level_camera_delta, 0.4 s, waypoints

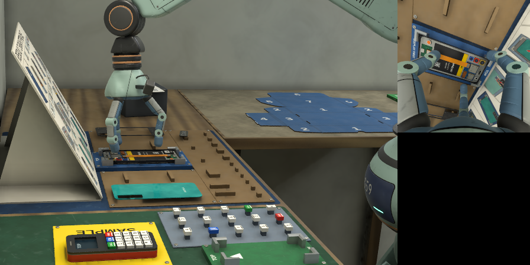R -121 387 1322, 9 99 -14, -99 8 -6, 97, tips 0 -57 147, 48 28 147, -49 28 147. Base. Camera 435, 1 26 96, 100 -6 0

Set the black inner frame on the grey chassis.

R492502576505424506507t500497500i503502500m496502500
